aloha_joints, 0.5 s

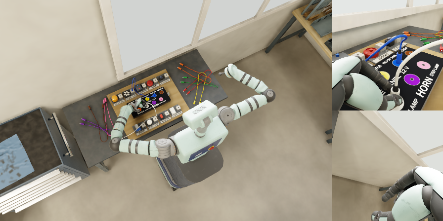R joints 117 121 -108 130 -149 103 -145, 357 -501 1061, -17 -19 -97, 77 -64 0, 11, tips 13 23 104, 13 55 105, 5 37 63. L joints 55 69 -67 99 144 -38 -3, 461 154 890, -38 -61 -69, -85 52 0, 1, tips 15 -30 104, 14 -49 106, 5 -38 53. Torso joints 245. Base. Camera -148 458 2694, 26 -22 -94, -47 -88 7
[0.957, 1.209, -1.172, 1.725, 2.507, -0.658, -0.047, 0.01, 0.015, -0.030, 0.104, 0.014, -0.049, 0.106, 0.005, -0.038, 0.053, 2.049, 2.111, -1.893, 2.266, -2.608, 1.803, -2.536, 0.13, 0.013, 0.023, 0.104, 0.013, 0.055, 0.105, 0.005, 0.037, 0.063, 0.245, 0.000, 0.000, 0.000]

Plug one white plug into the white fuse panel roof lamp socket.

[0.945, 1.202, -1.177, 1.720, 2.499, -0.653, -0.056, 0.00, 0.016, -0.053, 0.095, 0.018, -0.025, 0.095, 0.005, -0.038, 0.052, 2.050, 2.111, -1.890, 2.267, -2.609, 1.808, -2.539, 0.13, 0.013, 0.023, 0.104, 0.013, 0.056, 0.106, 0.005, 0.037, 0.063, 0.244, 0.000, 0.000, 0.000]
